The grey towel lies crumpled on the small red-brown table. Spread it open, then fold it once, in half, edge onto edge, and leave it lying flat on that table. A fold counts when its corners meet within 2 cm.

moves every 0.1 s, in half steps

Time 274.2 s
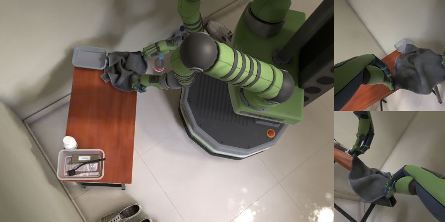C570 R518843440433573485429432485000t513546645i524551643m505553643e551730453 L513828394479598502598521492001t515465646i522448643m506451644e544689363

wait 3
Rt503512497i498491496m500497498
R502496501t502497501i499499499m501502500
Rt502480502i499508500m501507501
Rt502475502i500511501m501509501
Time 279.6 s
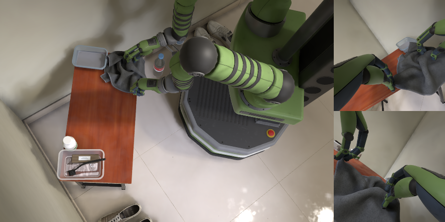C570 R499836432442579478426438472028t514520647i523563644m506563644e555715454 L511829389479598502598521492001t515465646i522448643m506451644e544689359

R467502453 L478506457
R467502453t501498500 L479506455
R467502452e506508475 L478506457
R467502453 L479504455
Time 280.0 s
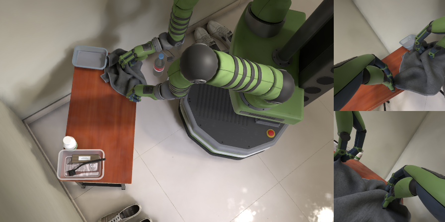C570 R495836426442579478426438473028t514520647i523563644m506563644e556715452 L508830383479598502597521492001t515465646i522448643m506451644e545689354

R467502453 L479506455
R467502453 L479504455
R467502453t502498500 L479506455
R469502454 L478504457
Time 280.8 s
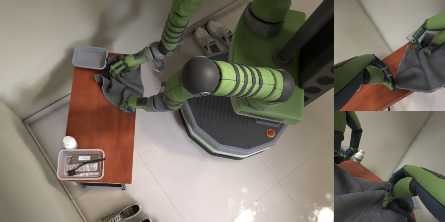C570 R485836413442579479426438473028t515519647i523563644m506563644e557718446 L502832370479598502598521492001t515465646i522448643m506451644e545691346

hold
R501502498
Rt500498500
hold
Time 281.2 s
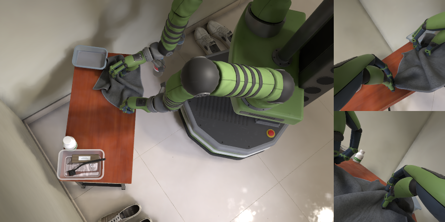C570 R485836413442579478426438473028t515519647i523563644m506563643e557718446 L501832370479598502597521492001t515465646i522448643m506451644e545691346

hold
hold
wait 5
R504494501
R505486504
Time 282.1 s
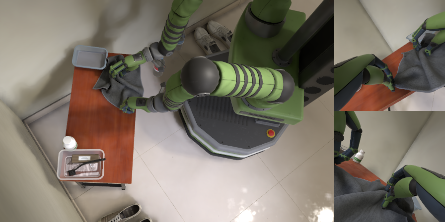C570 R485836413442579478426438473028t515519647i523563644m506563643e557718446 L501832370479598502598521492001t515465646i522448643m506451644e545691346

R512472508500502500500
R521462513499504502500
R543462529499508504500t500501500
R564468542498514506500
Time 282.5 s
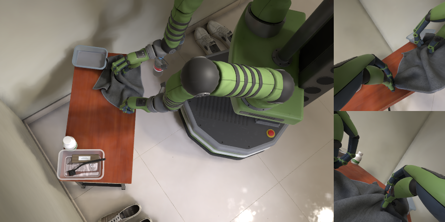C570 R488832414441578479426438474030t515518647i523563644m506563644e558713447 L501832370479598502598521492001t515465646i522448643m506451644e545691346

R586480559498520508500e511482493
R598490568497522510500
R602500569498522508500
R597508565499518508500
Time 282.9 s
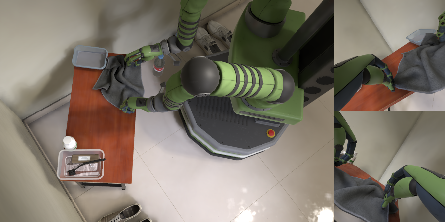C570 R503830425436575485426434484029t515519647i523563644m506563644e560711446 L501832370479598502598521492001t515465646i522448643m506451644e546691346

R578512553
R557512539
R534510524
R517506512500502500500
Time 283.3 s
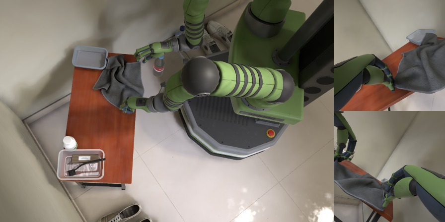C570 R511831431434574488427433486029t515519647i523563644m506563644e558714446 L501832370479598502598521492001t515465646i522448643m506451644e546691346

hold
hold
R501498503
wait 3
R500510500
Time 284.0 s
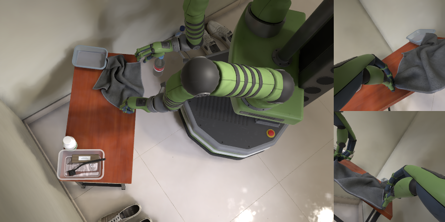C570 R512832432434574488427433487029t515519647i523563644m506563644e558715446 L501832370479598502598521492001t515465646i522448643m506451644e546691346

R499524497
R495542496
R496552494
R497552497
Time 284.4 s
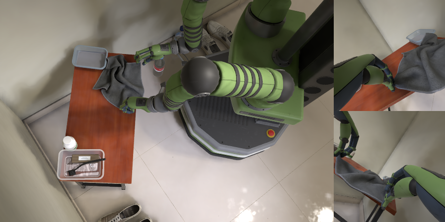C570 R511837431434574488427433487029t515519647i523563644m506563644e557720445 L501832370479598502598521492001t515465646i522448643m506451644e546691346

R499544497
R500534500
R500524500
hold
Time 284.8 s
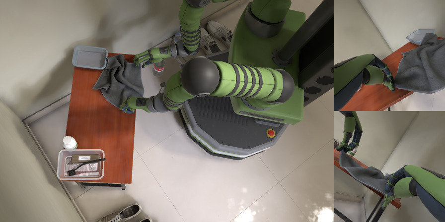C570 R511843431434574488427433487029t515519647i523563644m506563644e555726444 L501832370479598502598521492001t515465646i522448643m506451644e546691346

hold
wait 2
R506500502
R510500501499500502500
R515500501
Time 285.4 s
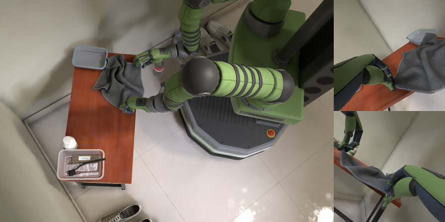C570 R511844431434574488427433487029t515519647i523563644m506563644e555727444 L501832370479598502598521492001t515465646i522448643m506451644e546691346

R515500501499500504500
Rm499499500
Ri500499499
hold
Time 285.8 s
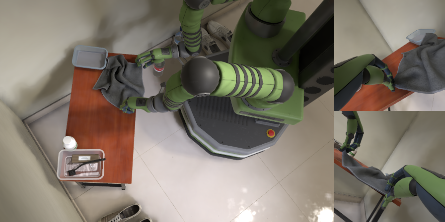C570 R512844431433573488428432487029t515519647i523563644m506563644e555729443 L501832370479598502598521492001t515465646i522448643m506451644e546691346

hold
R502498501m500499500
Rt499505500i500496501m501495500
hold
Rt500505500i500495500m500494500
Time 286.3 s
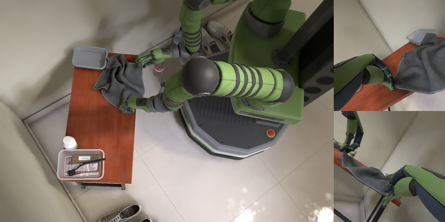C570 R512844431433573488428431487022t515523647i523560644m506561644e555729443 L501832370479598502597521492001t515465646i522448643m506451644e546691346

Rt500504500i500494500m500494500
Rt500504500i500494500m500498499
Rt500504500i500494500
Rt500504500i499492499
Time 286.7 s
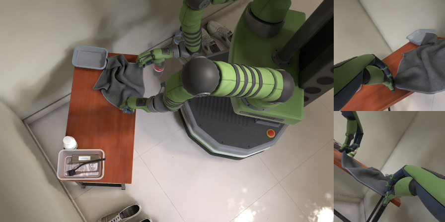C570 R513843431432573488429431487014t515528647i524554645m506559644e555728443 L501832370479598502597521492001t515465646i522448643m506451644e545691346

Rt500504500i499498499
Rt500503499
Rt500503499
Rt500504499
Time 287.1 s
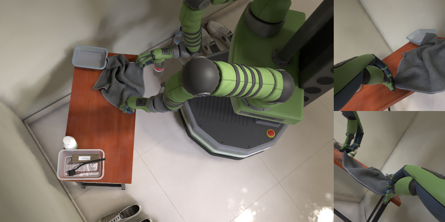C570 R513844431433573488428431487009t515531646i523553644m506559644e555729443 L501832370479598502598521492001t515465646i522448643m506451644e546691346

Rt500505499
Rt500505499
Rt500505499
Rt500505499
Rt500504500i500497499m500498500
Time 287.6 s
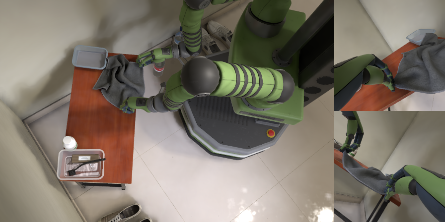C570 R513844431433573488428431487003t515539645i523554644m506559644e555729443 L501832370479598502598521492001t515465646i522448643m506451644e546691346

Rt501511499i499492497m500496499
Rt501518497i498487495m499493497
Rt501519497
R499500502i497487495
R499498502m500494498
R497496501t503517497
R497494501
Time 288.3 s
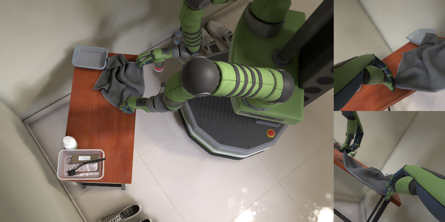C570 R512843430433573488428432487000t513541645i523553644m506557643e555728443 L501832370479598502598521492001t515465646i522448643m506451644e546691346

R496494501
R496492501t503518497i498488495
R496492499
R496490499
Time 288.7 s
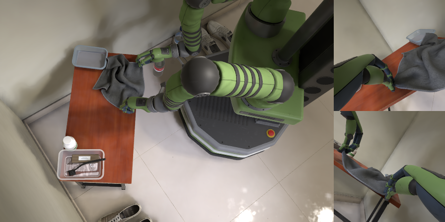C570 R512843430433573488428432487000t513541645i524552644m506557643e555727444 L501832370479598502598521492001t515465646i522448643m506451644e546691346

R496492499
R498492499
R497492501
hold
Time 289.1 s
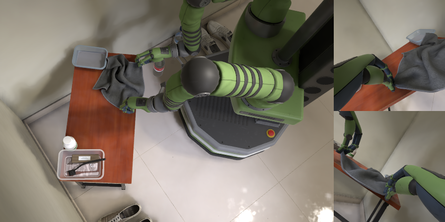C570 R511842430433573488428432487000t513541645i524552644m506557643e556726444 L501832370479598502598521492001t515465646i522448643m506451644e546691346

hold
hold
hold
R503490499502500494500 L504492499
R503478497502500488500 L509484497499500497500
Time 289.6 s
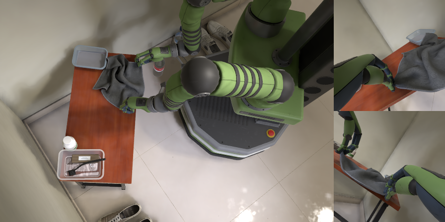C570 R511841430433573488428432487000t513541645i524552644m506557643e556725444 L501832370479598502598521492001t515465646i522448643m506451644e546691345

R504458493504500476500 L517470493500498494500
R505440491505500466500 L525458489499498489500
R506426487508500456500 L530450487500498487500
R509418486510500451500 L532444485499498485500
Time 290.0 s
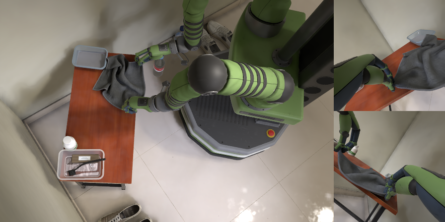C570 R512835429445583490419444485000t513541645i524552643m506557643e559710448 L504827368483599501598517493001t515465646i522448643m506451644e551685345

R509414486509502446500 L533442483499498485500
R511414487509502446500 L533442483499496485500
R511414487509502446500 L535442484499496485500
R511414485509500446500m500494499e590386521 L535440484499496485500
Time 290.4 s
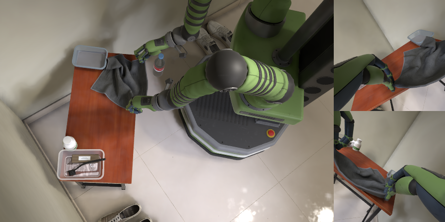C570 R514823427469595495406469484000t513541645i524552643m506557642e571687455 L510819366491600501599509494001t515465646i522448643m506451644e560675343

R512412483508500448500 L534434480499498485500
R513406481507500452500 L535426476499498485500
R519394475507500460500 L533408471499496485500
R523384469504502470500 L531394464500494487500
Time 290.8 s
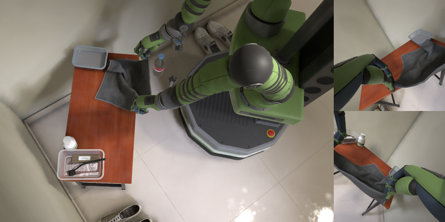C570 R517812426492600499402492484000t513541645i524551643m506556643e586672453 L515810363498600500600502496001t515465646i522448643m506451644e573665342

R523388468502502480500 L526396464499494489500e624440488
R520402471 L521408467500494494500e608454485
R516418476500502494500 L518422472500496494500e591468485
R515428480 L514428475499496496500e582474487
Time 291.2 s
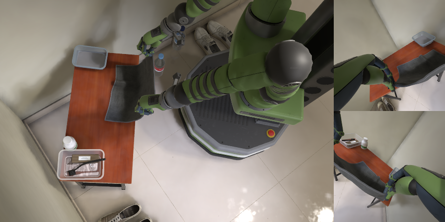C570 R521794420504600501401504484000t513541645i524551643m506556643e604666442 L519794356504600500600496499001t514466646i522448643m506451644e591657340

R514434482 L514434477501496498500e575478489
R513438481 L512438477500496500500e570484485
R512444483 L509444478500496500500
R510448482501502498500 L507446477500496500500
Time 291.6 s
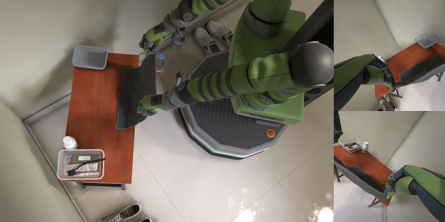C570 R522784417504600500401504485000t513541645i524551643m506556643e615664435 L521784352504600500600496501001t514466646i522448643m506451644e603654338

R512448483 L509450478501496498500
R513440481 L513442473501496498500
R515420473500502500500 L517422461501494498500e595530401
R517406468 L521408456500492500500
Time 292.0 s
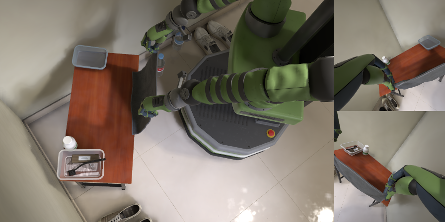C570 R524776414505600500401505486000t513541645i524551643m506556643e623664431 L522776348505600500600495504001t514466646i522448643m506451644e614655329

R517412468 L521412461
R514432477502502501500 L518434470501496498500
R508460488 L512460483
L504480493
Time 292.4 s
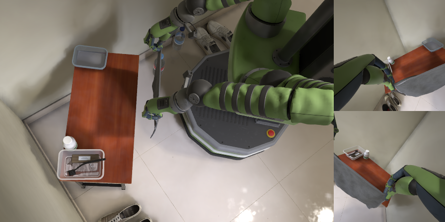C570 R526765410505600501401505487000t513541645i524551643m506556643e633665427 L524765343505600501600495507001t514466646i522448643m506451644e626661315

hold
hold
R501498503
hold
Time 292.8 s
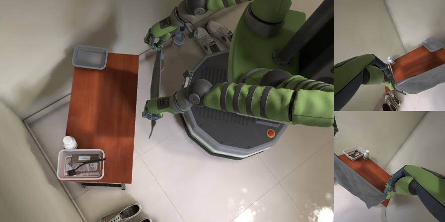C570 R526763409505600501401505487000t513541645i524551643m506556643e633665426 L524763342505600501600495507001t514466646i522448643m506451644e627662314

hold
hold
hold
hold
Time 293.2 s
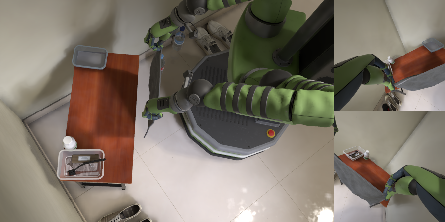C570 R526763410505600501401505487000t513541645i524551643m506556643e633665426 L524763342505600501600495507001t514466646i522448643m506451644e627662314

hold
hold
hold
hold
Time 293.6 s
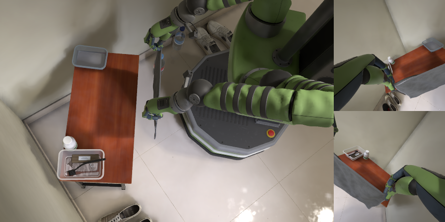C570 R526763410505600501401505487000t513541645i524551643m506556643e633665426 L524763342505600501600495507001t514466646i522448643m506451644e627662314

hold
hold
hold
hold
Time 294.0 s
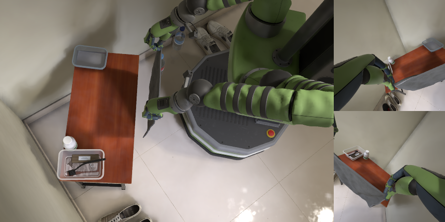C570 R526763410505600501401505487000t513541645i524551643m506556643e633665426 L524763342505600501600495507001t514466646i522448643m506451644e627662314

hold
hold
hold
hold
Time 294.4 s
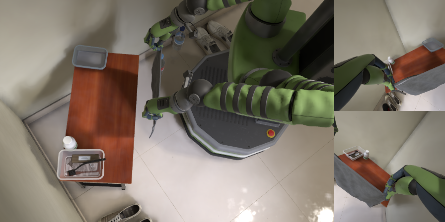C570 R526763410505600501401505487000t513541645i524551643m506556643e633665426 L524763342505600501600495507001t514466646i522448643m506451644e627662314

hold
hold
hold
hold
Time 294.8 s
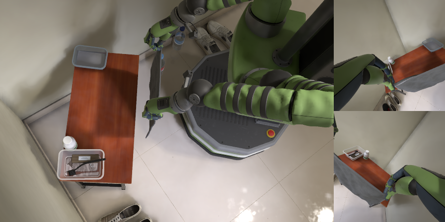C570 R526763410505600501401505487000t513541645i524551643m506556643e633665426 L524763342505600501600495507001t514466646i522448643m506451644e627662314

hold
hold
hold
hold
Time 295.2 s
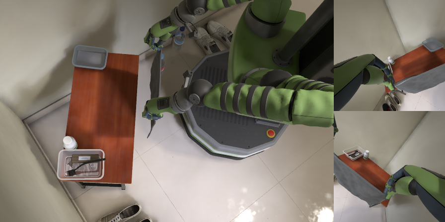C570 R526763410505600501401505487000t513541645i524551643m506556643e633665426 L524763342505600501600495507001t514466646i522448643m506451644e627662314

hold
hold
hold
hold
